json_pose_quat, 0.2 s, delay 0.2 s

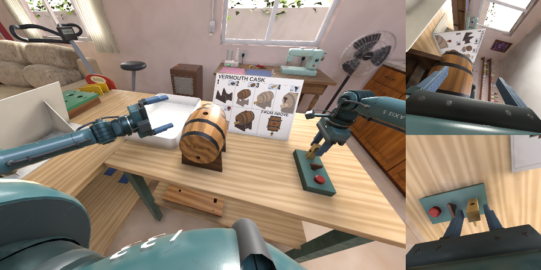R 598 -319 89, 0 0 -100, 100 -1 0, 46. L 498 268 218, 76 -66 0, -1 0 100, 110. Base. Camera 111 23 486, 73 20 -65, 27 -96 0
{"right": {"position": [0.598, -0.319, 0.089], "rotation": [0.002, -0.710, -0.704, -0.001], "gripper": 0.046}, "left": {"position": [0.498, 0.268, 0.218], "rotation": [0.644, 0.643, 0.290, 0.297], "gripper": 0.110}, "base": [0.000, 0.000, 0.000]}

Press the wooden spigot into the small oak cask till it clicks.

{"right": {"position": [0.598, -0.319, 0.075], "rotation": [0.001, -0.710, -0.704, -0.002], "gripper": 0.043}}
